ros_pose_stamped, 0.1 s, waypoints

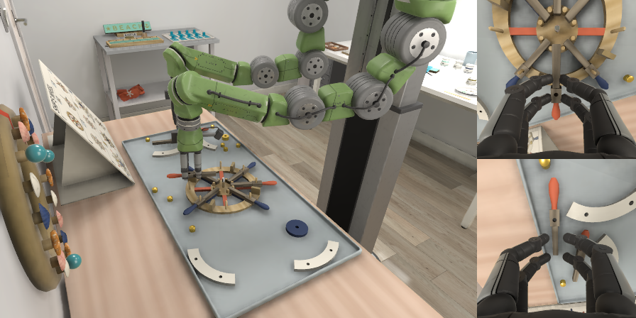R 478 -377 54, 0 0 -100, 16 99 0, 20, tips 18 -18 147, 18 18 146, -18 18 147, -18 -18 147. L 585 -30 72, 0 0 -100, 41 91 0, 7, tips 19 11 146, 18 -12 146, -18 -15 146, -18 14 146. Base. Camera 881 723 630, -43 -72 -54, -87 50 3
right_pose: {position: {x: 0.4784, y: -0.3772, z: 0.0538}, orientation: {x: -0.079, y: -0.997, z: -0.001, w: 0.000}}
right_gripper: {position: 0.0205}
right_thumb: {thumb_x: 0.0184, thumb_y: -0.0182, thumb_z: 0.1469}
right_index: {index_x: 0.0184, index_y: 0.0183, index_z: 0.1464}
right_middle: {middle_x: -0.0184, middle_y: 0.0179, middle_z: 0.1467}
right_ring: {ring_x: -0.0184, ring_y: -0.0182, ring_z: 0.1466}
left_pose: {position: {x: 0.5848, y: -0.0304, z: 0.0716}, orientation: {x: -0.211, y: -0.978, z: -0.001, w: 0.000}}
left_gripper: {position: 0.0068}
left_thumb: {thumb_x: 0.0186, thumb_y: 0.0105, thumb_z: 0.1462}
left_index: {index_x: 0.0184, index_y: -0.0123, index_z: 0.1460}
left_middle: {middle_x: -0.0184, middle_y: -0.0145, middle_z: 0.1464}
left_ring: {ring_x: -0.0184, ring_y: 0.0142, ring_z: 0.1463}
base: {forward: 0.0000, left: 0.0000, turn_left: 0.000}

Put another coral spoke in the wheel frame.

right_pose: {position: {x: 0.4760, y: -0.3765, z: 0.0402}, orientation: {x: -0.081, y: -0.997, z: -0.001, w: -0.001}}
right_gripper: {position: 0.0204}
right_thumb: {thumb_x: 0.0184, thumb_y: -0.0184, thumb_z: 0.1469}
right_index: {index_x: 0.0184, index_y: 0.0181, index_z: 0.1466}
right_middle: {middle_x: -0.0184, middle_y: 0.0183, middle_z: 0.1468}
right_ring: {ring_x: -0.0184, ring_y: -0.0185, ring_z: 0.1467}
left_pose: {position: {x: 0.5859, y: -0.0291, z: 0.0585}, orientation: {x: -0.214, y: -0.977, z: -0.002, w: 0.000}}
left_gripper: {position: 0.0000}
left_thumb: {thumb_x: 0.0186, thumb_y: 0.0005, thumb_z: 0.1419}
left_index: {index_x: 0.0184, index_y: 0.0033, index_z: 0.1392}
left_middle: {middle_x: -0.0184, middle_y: 0.0025, middle_z: 0.1396}
left_ring: {ring_x: -0.0184, ring_y: -0.0013, ring_z: 0.1402}
base: {forward: -0.0003, left: -0.0005, turn_left: 0.000}
